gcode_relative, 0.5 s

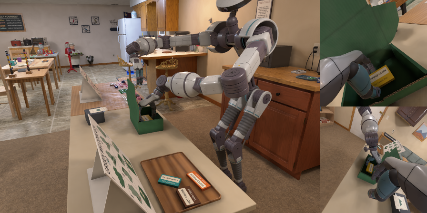R 710 -229 237, 0 0 -100, 16 99 0, 34, tips 22 31 153, 29 86 154, 6 86 155. L 751 25 54, 3 0 -100, -100 4 -3, 54, tips 21 -16 153, 29 -90 155, 6 -90 155. Base. Camera 1126 1207 586, -35 -87 -35, -93 38 -2

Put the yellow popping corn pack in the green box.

T1 G91 G1 X0.0 Y0.0 Z0.0 A0.0 B0.0 C0.0 S33.6
T2 G91 G1 X0.2 Y0.0 Z-26.0 A0.0 B0.0 C0.0 S39.0
